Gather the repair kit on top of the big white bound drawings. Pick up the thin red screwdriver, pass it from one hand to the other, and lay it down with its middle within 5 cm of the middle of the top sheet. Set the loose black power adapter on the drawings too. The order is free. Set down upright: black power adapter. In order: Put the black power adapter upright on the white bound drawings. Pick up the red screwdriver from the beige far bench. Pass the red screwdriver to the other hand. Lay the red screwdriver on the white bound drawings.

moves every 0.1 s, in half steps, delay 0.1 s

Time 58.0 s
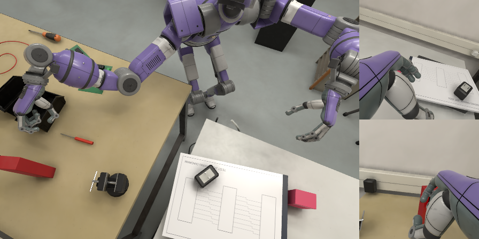C568 R391655304524583450443470423017t517525606i517569607m506543574r490540566e444673362 L589653307431571487481500598069t515496625i521412625m504412625r487411621e650650400

R501542491507490506500e484528530
R502544493509488507500e481526535
R500546496508488505500e479522536
R501548497510488505500e479520540
R501546502510488505500e477514541
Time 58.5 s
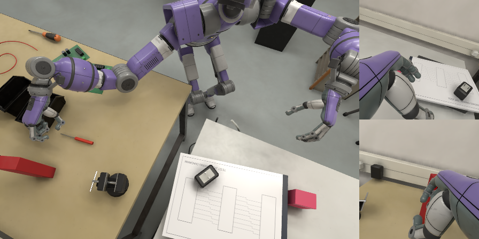C568 R391668303524588459454474415017t517525606i517569607m506543574r490540566e438679371 L589653307431571487481500598069t515496625i521412625m504412625r487411621e650650400

R500546506510488503500e478512543
R500546506509488501500e478508543
R501544508509490501500e477504541
R500538511509490501500e478498543
R501538513510490498500e477492541
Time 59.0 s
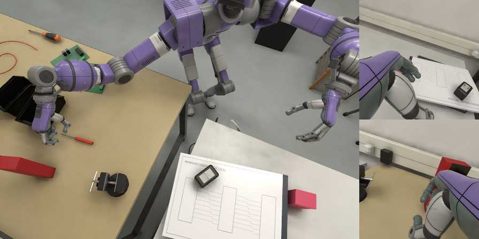C568 R391680305526592470464481409017t517525606i517569607m506543574r490540566e432681382 L589653307431571487481500598069t515496625i521412625m504412625r487411621e650650400

R501534513510492498500e478488538
R501530513509492496500e483486534
R501526513507494497500e484484530
R501524513507494497500e486484531
R502522512509494496500e485478523
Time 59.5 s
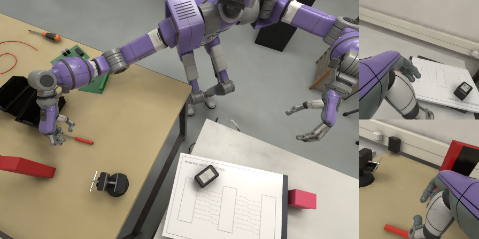C568 R392688309530593480470489405017t517525606i517569607m506543574r490540566e427677392 L589653307431571487481500598069t515496625i521412625m504412625r487411621e650649400

R502520510509496495500e488478519
R501518508507498495500e489480517
R500514506505498496500e492482514
R500512506505498496500e493482511
R500510506505500496500e495486510
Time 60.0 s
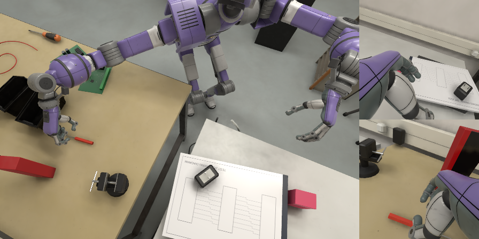C568 R392693312534593487472497404017t517525606i517569607m506543574r490540566e425672396 L589653307431571487481500598069t515496625i521412625m504412625r487411621e650649400

R500508506504500499500e494488507
R501506504504500499500e498492505
R501506502e497492503
Re497494503
R500502500
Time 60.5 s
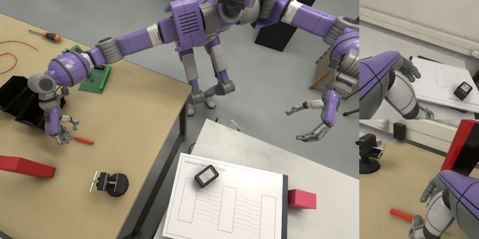C568 R392694313535593489472500404017t517525606i517569607m506543574r490540566e424669397 L589653307431571487481500598069t515496625i521412625m504412625r487411621e650650400

hold
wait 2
Li500499500
Lt500502500i500496500m500506498r500502500
Lt500507500i498491500m501526488r500517495
Lt500513499i496487499m502539470r502542476
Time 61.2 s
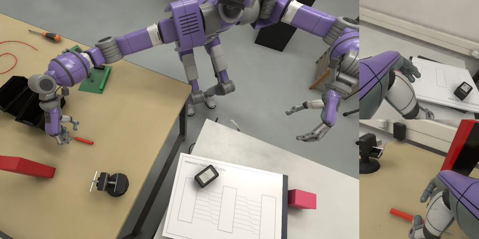C568 R392694313535593489472500404017t517525606i517569607m506543574r490540566e424669398 L589653307431571487481500598069t515498625i520407625m504421622r487416621e650650400

Lt500514498i495487498m502536457r502543457
Lr501528452
Lt500505499m501505483r501509469
Lm500502493
Lm500500495r500500496
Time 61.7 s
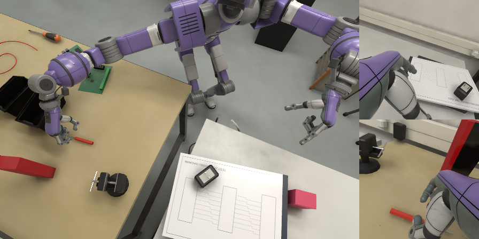C568 R392694313535593489472500404017t517525606i517569607m506543574r490540566e424670398 L589653307431571487481500598072t515512623i515394623m506457578r490460568e650650400

Lm500500496
hold
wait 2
R496522501501500497500
R490544502
R488548502
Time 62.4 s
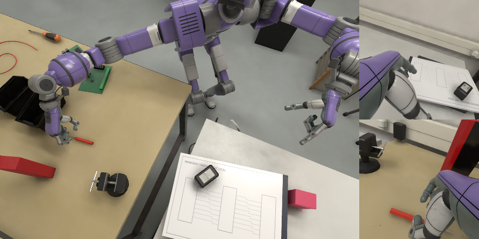C568 R392698313536593490472501404017t517525606i517569607m506543574r490540566e424670397 L589653308431571487481500598072t515513623i515394623m506457574r490459566e650650400

R492536501
R496520501 L500500500
hold
R500500500
hold
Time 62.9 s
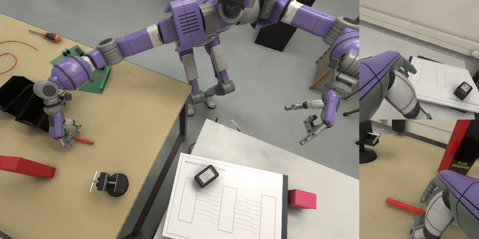C568 R390704313536593490472500404017t517525606i517569607m506543574r490540566e424672397 L589653307431571487481500598072t515513623i515394623m506457574r490459566e650650400

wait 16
R502502499
R504506499500498500500
R506510498
R506510498
R506510498
R504510499
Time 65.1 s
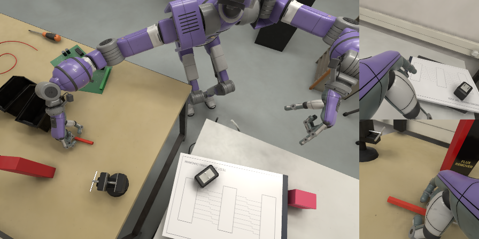C568 R392706312537593490473500404017t517525606i517569607m506543574r490540566e425673398 L589653307431571487481500598072t515513623i515394623m506457574r490459566e650650400

R500510500
R501512502
R501512502
R500512500
R500512500
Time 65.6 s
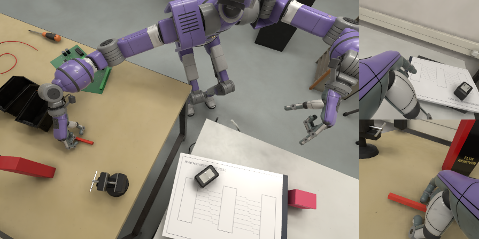C568 R392709313537593490473500404017t517525606i517569607m506543574r490540566e425674398 L589653308431571486481500598072t515513623i515394623m506457574r490459566e650650400

R500500500
Rt500500501
hold
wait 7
Rt500502500i500498500 Lt500492502i500508502
Rt500505500i500495500 Lt500487502i500514502
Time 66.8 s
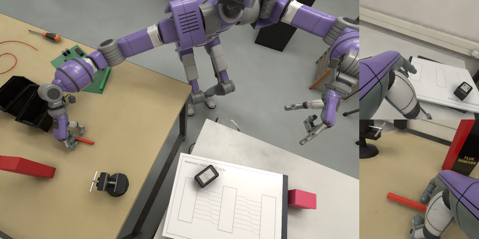C568 R392709313537593490473500404017t517525606i517569607m506543574r490540566e425674398 L589653307431571487481500598072t515512623i515395624m506457574r490459566e650650400

Lt500484501i500517501
Ri500495500 Lt500488500i500513500
Ri500495500 Lt500490500i500512500
Rt500501500i501495500 Lt500489500i500513500
Rt500502500i501495500 Lt500487500i500512500
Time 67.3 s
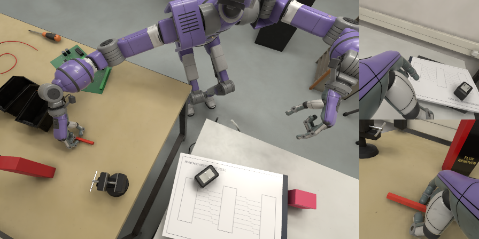C568 R392709313537593490473500404008t517530606i518562608m506543574r490540566e425674398 L589653307431571487481500598041t515493625i515417625m506457574r490459566e650650400

Rt500503500i501495500 Lt500489500i500511500
Rt500504500i500495500 Lt500491500i500505500
Rt500504500i500495500 Lt500501500i500501500
Rt500501499i500498499m500500499r500500499 Lt500498499i500506499m500500499r500500499
Rt501503498i501497497m500500497r500500497 Lt500499500i499501500m500499500r500501500
